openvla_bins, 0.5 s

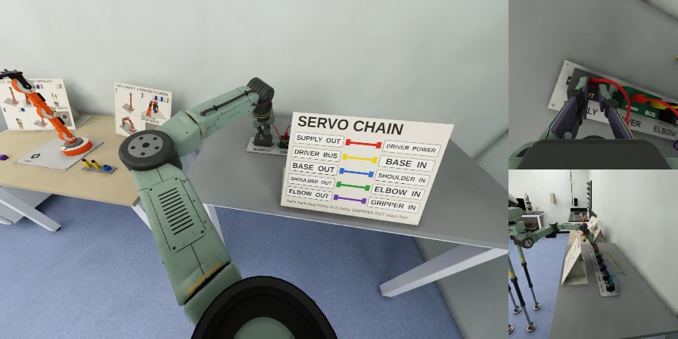R 44 -168 776, 11 29 95, 97 -23 -5, 16. Base. Camera 502, 0 -72 -70

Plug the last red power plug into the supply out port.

128 134 134 127 128 128 15 128 128 128
